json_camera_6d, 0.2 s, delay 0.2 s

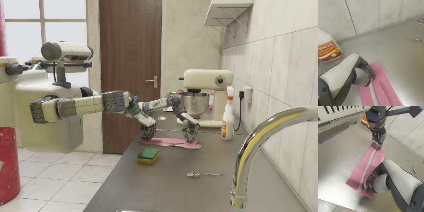R -52 154 1272, -1 95 31, 98 7 -19, 0, tips 16 40 123, 16 55 124, 6 45 63, -10 43 56, -22 42 51. L 147 163 1240, -14 95 -28, -97 -8 23, 0, tips 16 -40 123, 16 -55 124, 7 -45 63, -10 -43 56, -22 -42 52. Camera 1333, 2 -98 -19
{"right": {"position": [-0.052, 0.154, 1.272], "rotation": [0.204, -0.300, 0.932, 0.979, 0.069, -0.192], "gripper": 0.000, "thumb": [0.016, 0.040, 0.123], "index": [0.016, 0.055, 0.124], "middle": [0.006, 0.045, 0.063], "ring": [-0.010, 0.043, 0.056], "little": [-0.022, 0.042, 0.051]}, "left": {"position": [0.147, 0.163, 1.240], "rotation": [-0.200, -0.305, -0.931, -0.969, -0.076, 0.234], "gripper": 0.000, "thumb": [0.016, -0.040, 0.123], "index": [0.016, -0.055, 0.124], "middle": [0.007, -0.045, 0.063], "ring": [-0.010, -0.043, 0.056], "little": [-0.022, -0.042, 0.052]}}

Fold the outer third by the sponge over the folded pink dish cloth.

{"right": {"position": [-0.053, 0.155, 1.272], "rotation": [0.204, -0.300, 0.932, 0.979, 0.070, -0.192], "gripper": 0.007, "thumb": [0.015, 0.031, 0.124], "index": [0.015, 0.062, 0.125], "middle": [0.006, 0.044, 0.071], "ring": [-0.010, 0.040, 0.066], "little": [-0.021, 0.039, 0.058]}, "left": {"position": [0.147, 0.164, 1.240], "rotation": [-0.200, -0.305, -0.931, -0.969, -0.077, 0.233], "gripper": 0.007, "thumb": [0.015, -0.031, 0.124], "index": [0.015, -0.062, 0.125], "middle": [0.006, -0.043, 0.071], "ring": [-0.010, -0.041, 0.063], "little": [-0.022, -0.040, 0.056]}}
